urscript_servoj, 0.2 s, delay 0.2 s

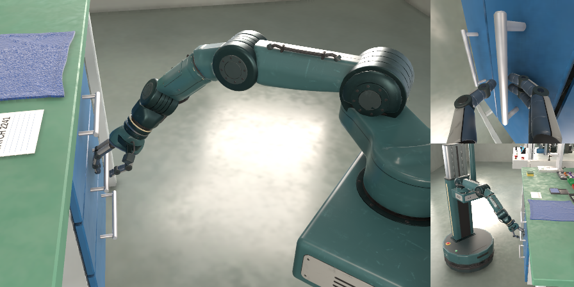R joints 44 -52 84 48 56 27 -85, 684 54 70, 43 44 -79, 56 56 61, 18, tips 0 -17 122, 10 16 123, -10 16 123. Torso joints 500. Camera 7 592 751, 46 -67 -59, -82 -57 0
servoj([0.7767, -0.9001, 1.4682, 0.8452, 0.9849, 0.4720, -1.4842])
rq_move(212)
set_thumb([0.000, -0.017, 0.122])
set_index([0.010, 0.016, 0.123])
set_middle([-0.010, 0.016, 0.123])
set_torso([0.500])

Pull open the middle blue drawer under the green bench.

servoj([0.7710, -0.8940, 1.4698, 0.8423, 0.9830, 0.4727, -1.4819])
rq_move(240)
set_thumb([0.000, -0.010, 0.122])
set_index([0.010, 0.009, 0.123])
set_middle([-0.010, 0.009, 0.123])
